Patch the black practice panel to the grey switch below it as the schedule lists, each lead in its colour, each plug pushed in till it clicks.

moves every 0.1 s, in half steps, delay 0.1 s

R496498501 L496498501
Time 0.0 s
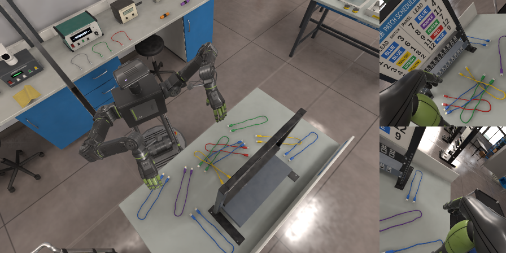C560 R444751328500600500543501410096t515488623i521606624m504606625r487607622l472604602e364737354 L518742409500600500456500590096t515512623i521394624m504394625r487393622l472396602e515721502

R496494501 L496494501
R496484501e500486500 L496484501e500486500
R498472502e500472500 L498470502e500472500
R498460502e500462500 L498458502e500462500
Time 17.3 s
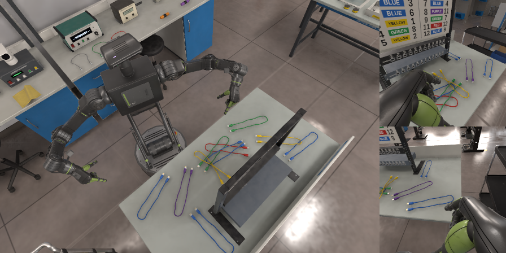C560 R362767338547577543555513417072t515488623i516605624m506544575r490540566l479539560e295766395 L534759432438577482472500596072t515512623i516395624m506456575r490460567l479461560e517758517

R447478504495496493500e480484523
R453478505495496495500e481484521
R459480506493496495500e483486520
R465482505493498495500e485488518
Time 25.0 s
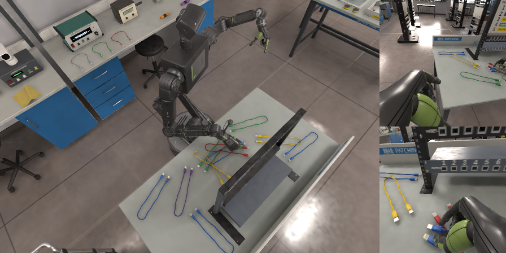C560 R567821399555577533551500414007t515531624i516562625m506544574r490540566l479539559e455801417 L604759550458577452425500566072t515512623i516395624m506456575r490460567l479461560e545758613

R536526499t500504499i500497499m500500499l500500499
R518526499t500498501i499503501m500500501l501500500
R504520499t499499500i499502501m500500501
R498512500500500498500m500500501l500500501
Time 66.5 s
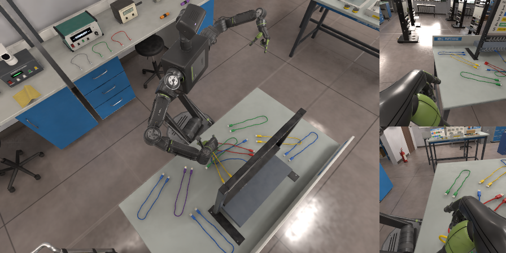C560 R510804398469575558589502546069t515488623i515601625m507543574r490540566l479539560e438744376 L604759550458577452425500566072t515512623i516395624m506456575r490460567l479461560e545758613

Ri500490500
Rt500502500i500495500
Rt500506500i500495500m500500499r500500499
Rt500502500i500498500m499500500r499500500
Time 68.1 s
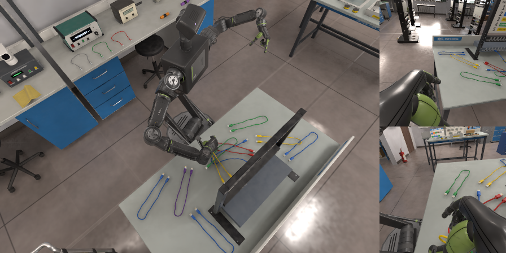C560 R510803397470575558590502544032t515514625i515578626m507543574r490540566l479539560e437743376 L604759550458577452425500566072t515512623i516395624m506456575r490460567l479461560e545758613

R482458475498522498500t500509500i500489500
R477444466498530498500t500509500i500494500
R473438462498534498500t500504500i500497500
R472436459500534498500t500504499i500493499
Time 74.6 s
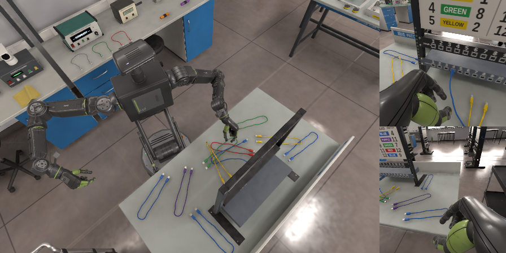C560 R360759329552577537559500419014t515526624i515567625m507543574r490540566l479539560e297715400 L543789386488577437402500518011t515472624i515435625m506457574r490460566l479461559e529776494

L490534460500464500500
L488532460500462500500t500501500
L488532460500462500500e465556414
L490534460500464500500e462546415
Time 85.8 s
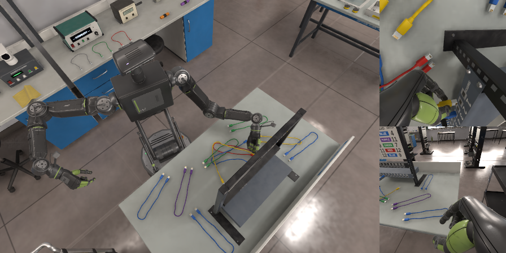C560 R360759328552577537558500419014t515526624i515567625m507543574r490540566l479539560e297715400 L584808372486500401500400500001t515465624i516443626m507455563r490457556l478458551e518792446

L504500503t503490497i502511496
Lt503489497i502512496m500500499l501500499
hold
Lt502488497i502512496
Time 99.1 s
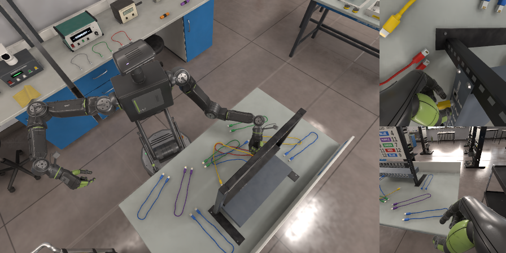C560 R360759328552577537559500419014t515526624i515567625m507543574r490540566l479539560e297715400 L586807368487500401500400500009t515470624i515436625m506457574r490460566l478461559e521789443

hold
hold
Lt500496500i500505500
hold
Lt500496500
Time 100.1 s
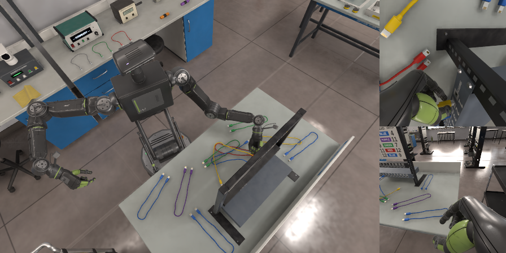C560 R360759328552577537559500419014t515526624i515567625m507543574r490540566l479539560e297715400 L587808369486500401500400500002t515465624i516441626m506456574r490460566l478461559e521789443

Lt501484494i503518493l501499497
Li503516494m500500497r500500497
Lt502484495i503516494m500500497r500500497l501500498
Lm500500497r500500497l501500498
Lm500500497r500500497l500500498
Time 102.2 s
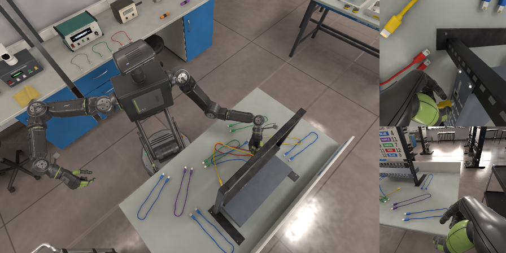C560 R360759328552577537559500419014t515526624i515567625m507543574r490540566l479539560e297715400 L587807369486500401500400500005t515468624i515438626m506458571r490460563l479461556e521789443

Lm500499502r500500502
L498498500r500500502l500500502
L496498499
L496498499t500496500i501506500m500500501r500499502
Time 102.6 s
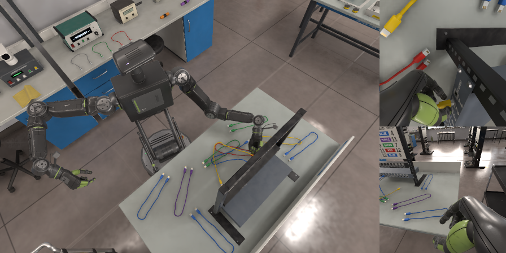C560 R360759328552577537559500419014t515526624i515567625m507543574r490540566l479539560e297715400 L586807368486500401500400500006t515468624i515438626m506457574r490460565l479462559e520789443

L498498500
Lt500496500
Lt500498500i500504499
Lt501492497i502510496m500500498r500500498l500499499
Lt502486495i503517494m500500497r500500497l501500497
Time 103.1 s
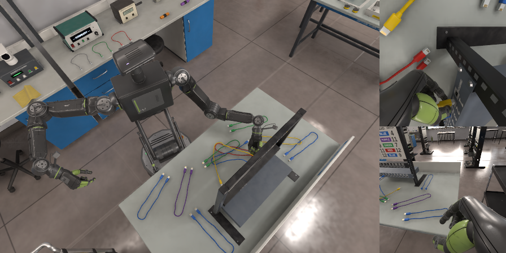C560 R360759328552577537559500419014t515526624i515567625m507543574r490540566l479539560e297715400 L586808368486500401500400500001t515466625i516442626m506457574r490459566l479461559e520789443

Lt502484494i503518493m500500497l501499497
Lm500500497r500500497
Lm500500497r499500497l501499498
Lm500500497l500500498
Lm500500497r500500497l500500498
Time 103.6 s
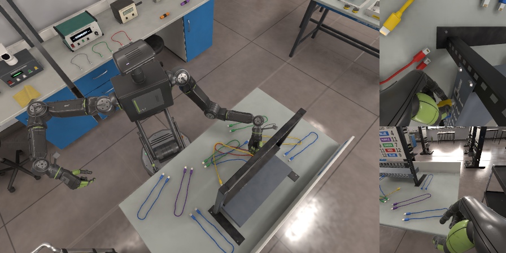C560 R360759328552577537559500419014t515526624i515567625m507543574r490540566l479539560e297715400 L586808368486500401500400500000t515464624i516443626m506457569r490460561l479460555e520789443

hold
Lm500500497r500499497l500499498
L502494500t503476490i505526488m500500497
L507490495t504470486i507532483m500500497r500499498l500499498
L509486491t504470485i507532482m500499498r500499498
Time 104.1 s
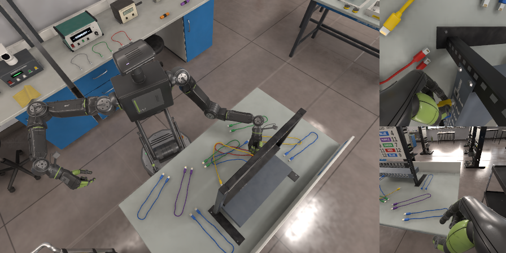C560 R360759328552577537559500419014t515526624i515567625m507543574r490540566l479539560e297715400 L586807368486500401500400499000t515464624i516443626m507456565r490459558l479459553e521789442

L512486490t505470486i507533482m500499498l500499499
L512486486l500499499
L515486484r499499499
L515486484
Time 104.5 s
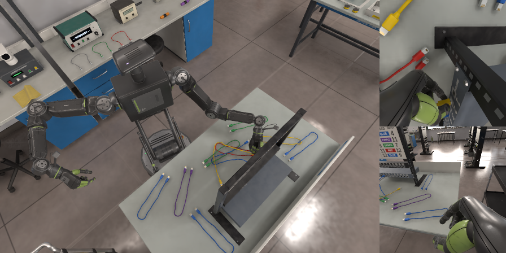C560 R360759329552577537559500419014t515526624i515567625m507543574r490540566l479539560e297715400 L587807367486501401501400498000t514462623i516442626m507455563r490458557l478458551e522787441

L512486486
L510486487
hold
hold
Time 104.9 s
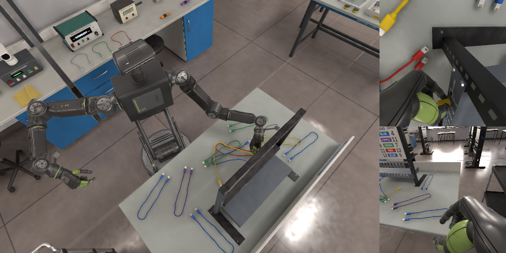C560 R360759329552577537559500419014t515526624i515567625m507543574r490540566l479539560e297715400 L588807366486502401501400498000t514461623i516441626m507455563r489457556l478458551e523786441

hold
L505492491
L503496494
L500500498
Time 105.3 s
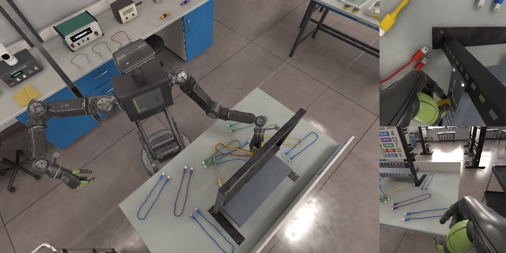C560 R360759329552577537558500419014t515526624i515567625m507543574r490540566l479539560e297715400 L588807367486501401500400499000t514461623i516441626m507455563r489457556l478458551e523787441

L498504502
Lt504471486
L498502500
hold
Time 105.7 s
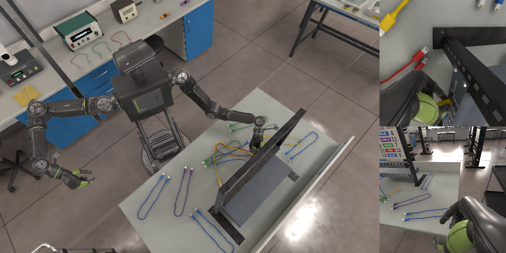C560 R360759329552577537558500419014t515526624i515567625m507543574r490540566l479539560e297715400 L587807367486500401500400500000t515462624i516442626m507455563r489457556l478458551e522788442

hold
L500500498
Lt502477490i505526488
L502500498t501492497i502509497
Lt500501500i500499500
Lt500503500i499497500
Lt500504500i499495500
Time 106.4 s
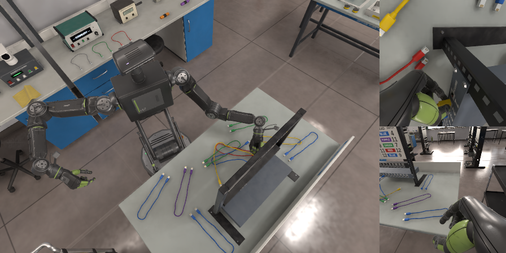C560 R360759329552577537559500419014t515526624i515567625m507543574r490540566l479539560e297715400 L587807367486500401500400500001t515465624i516441626m507455563r489457556l478458551e522787442

Lt500505500i499495499m500499503r500501502l501502502
Lt501504500m500501505r500502506l500501503
L500498502i500499500m500501508r500501505l501502506
Lt500500501l500500504
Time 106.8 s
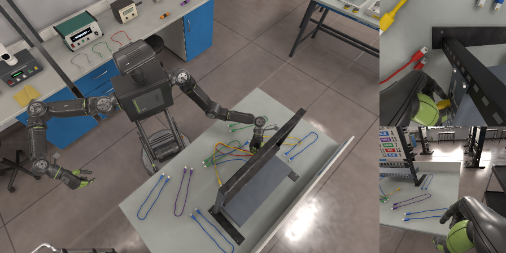C560 R360759328552577537558500419014t515526624i515567625m507543574r490540566l479539560e297715400 L588807366486500401500400500009t515470624i515436625m507456567r490459560l478460553e522787441

L500498502m499499504r500500502l500500502
Lm499500502r500500502l500500502
Lm500500502
Lm500500502r500500502
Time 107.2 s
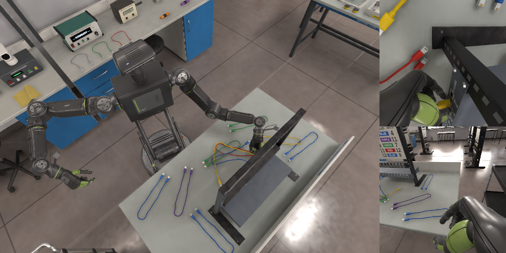C560 R360759328552577537559500419014t515526624i515567625m507543574r490540566l479539560e297715400 L587807366486500401500400500008t515469625i515436626m506456573r490459564l478460558e522787441

Lm500500502r500500502l501500501
L502498510l501500501
L505498519t500504500i500496500
L503492537r500501501l500501501
L498484554
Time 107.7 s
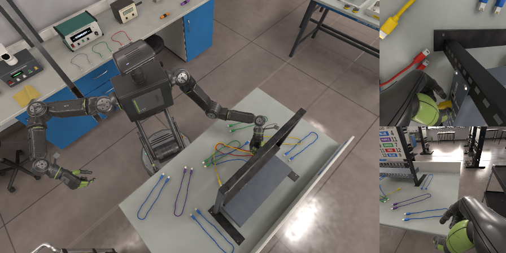C560 R360759328552577537559500419014t515526624i515567625m507543574r490540566l479539560e297715400 L588807370486500401500400500012t515472625i515434626m506456574r490459565l479460559e522788443

L486474569
L475466573503500496500
L471466558507500491500
L476470537513502484500
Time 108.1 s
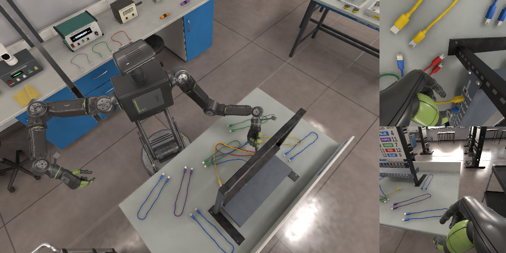C560 R360759329552577537559500419014t515526624i515567625m507543574r490540566l479539560e297715400 L584801384487504401496400497014t515473625i515433626m506456574r490460566l478461559e518793452

L483480518519502479500
L487486504524500475500
L488486498524500473500
L490486499525500471500
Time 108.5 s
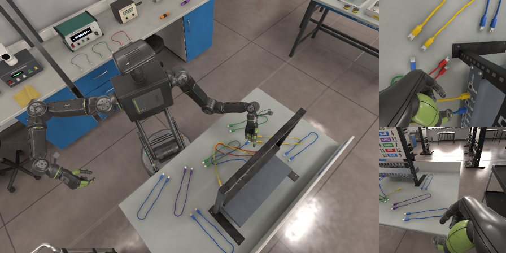C560 R360759329552577537559500419014t515526624i515567625m507543574r490540566l479539560e297715400 L581798386489522403479404480014t515473625i515433626m506456574r490460566l478461559e516795456

L488488500525500471500
L488488500525500471500
L488488498524500473500
L488488498524500473500
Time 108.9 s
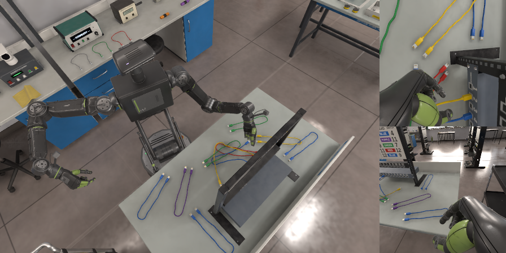C560 R360759329552577537559500419014t515526624i515567625m507543574r490540566l479539560e297715400 L578797386496542409459416463014t515473625i515433626m506456574r490460566l478461560e516795458

L488488498524500473500
L486488498527500472500e512494514
L486488498527500472500
L488488498524500473500
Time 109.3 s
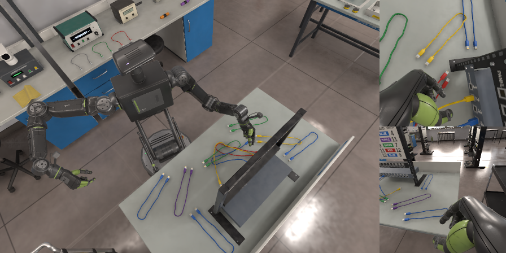C560 R360759329552577537559500419014t515526624i515567625m507543574r490540566l479539560e297715400 L576795386507559419443436448014t515473625i515433626m506456574r490460566l478461560e518794461

L488488498524500473500
L486490498524500473500
L486490498525500471500
L486490496525500471500
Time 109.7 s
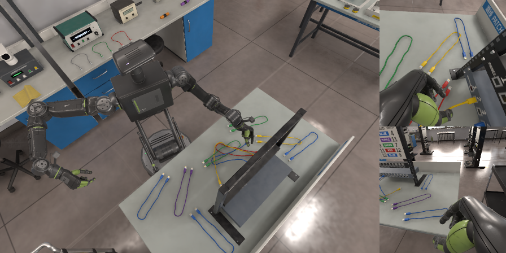C560 R360759329552577537559500419014t515526624i515567625m507543574r490540566l479539560e297715400 L573794385521570431432460439014t515473625i515433626m506456574r490460566l478461560e520793461

L486490496524500473500
L486492498524500473500e516486498
L488492498524500473500
L488492498522500475500
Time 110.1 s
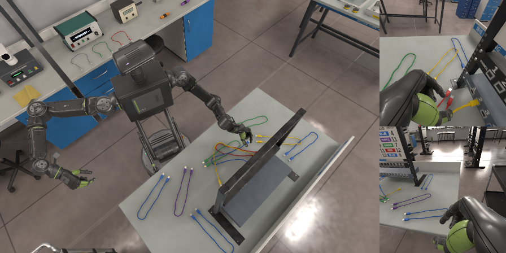C560 R360759328552577537559500419014t515526624i515567625m507543574r490540566l479539560e297715400 L571792385536575445427486433014t515473625i515433626m506456574r490460566l478461560e523790460

L490496499517500482500
L494498501512500490500
hold
L502498502500500498500
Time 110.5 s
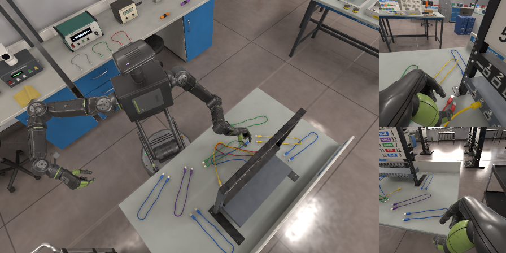C560 R360759328552577537558500419014t515526624i515567625m507543574r490540566l479539560e297715400 L570792385543576452426500433014t515473625i515433626m506456574r490460566l478461560e524790459

hold
hold
L493492509
L485484520500502500500
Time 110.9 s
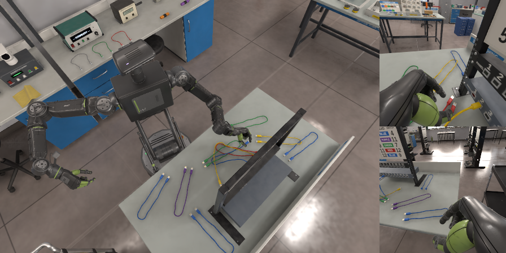C560 R360759328552577537559500419014t515526624i515567625m507543574r490540566l479539560e297715400 L569791386544576452426500433014t515473625i515433626m506456574r490460566l478461560e524790459

L477474531500508500500
L474470539500514502500
L480472535500522502500
L490478529502530500500e514482565
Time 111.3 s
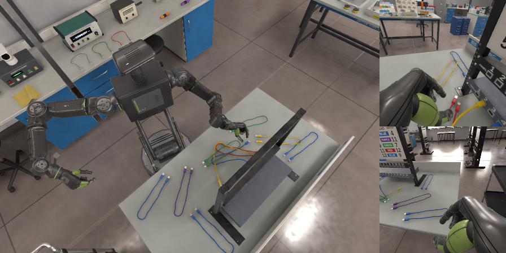C560 R360759328552577537559500419014t515526624i515567625m507543574r490540566l479539560e297715400 L564785392538576448419499441014t515473625i515433626m506456574r490460566l478461559e525789467

L494480523502536500500
L495482521500538500500
L495482521500538500500
L495482521500536500500
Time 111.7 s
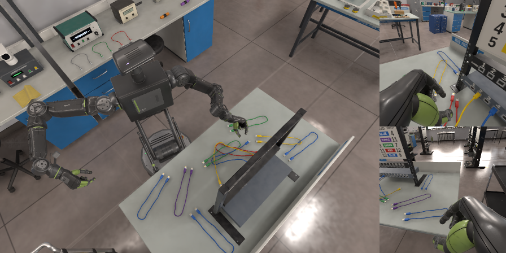C560 R360759329552577537559500419014t515526624i515567625m507543574r490540566l479539560e297715400 L562782396522577440406500465014t515473625i515433626m506456574r490460566l478461560e527784483

L493482521500536500500
L495482519500536500500
L495482519500536500500
L495482519500538500500
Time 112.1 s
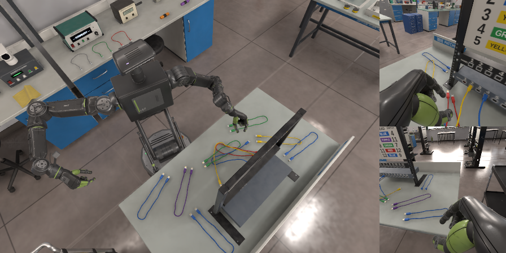C560 R360759329552577537559500419014t515526624i515567625m507543574r490540566l479539560e297715400 L560778400505577436400500492014t515473625i515433626m506456574r490460566l478461559e525780495

L495482519502538500500
L495482519500536500500
L495482517500536500500
L497484518500536500500
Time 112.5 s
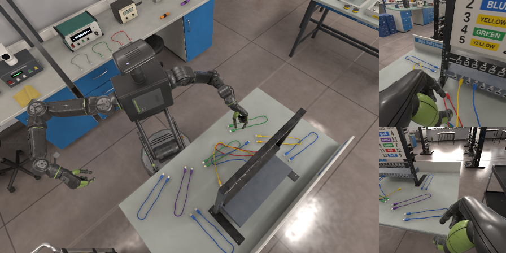C560 R360759329552577537559500419014t515526624i515567625m507543574r490540566l479539560e297715400 L558774405487577437402500520014t515473625i515433626m506456574r490460566l478461560e522777503

L497482518500536500500
L495484517500536502500
L493484517500538502500
L494482515500538500500
